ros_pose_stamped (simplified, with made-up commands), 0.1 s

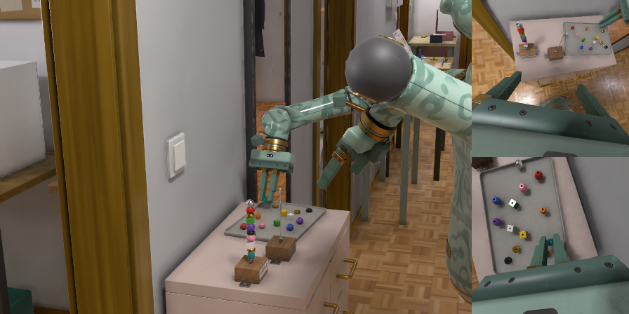R 572 -350 41, 12 45 -89, 97 -25 0, 13. L 375 40 223, 48 -30 -83, -53 -85 0, 110. Camera 362 1358 617, 16 -95 -26, -99 -16 -2
right_pose: {position: {x: 0.5720, y: -0.3495, z: 0.0408}, orientation: {x: -0.768, y: -0.594, z: -0.190, w: 0.146}}
right_gripper: {position: 0.0130}
left_pose: {position: {x: 0.3749, y: 0.0402, z: 0.2232}, orientation: {x: 0.919, y: -0.261, z: 0.284, w: 0.081}}
left_gripper: {position: 0.1100}

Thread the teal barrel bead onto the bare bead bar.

right_pose: {position: {x: 0.5669, y: -0.3330, z: 0.0852}, orientation: {x: -0.762, y: -0.600, z: -0.192, w: 0.150}}
right_gripper: {position: 0.0092}
left_pose: {position: {x: 0.3748, y: 0.0404, z: 0.2232}, orientation: {x: 0.919, y: -0.261, z: 0.284, w: 0.081}}
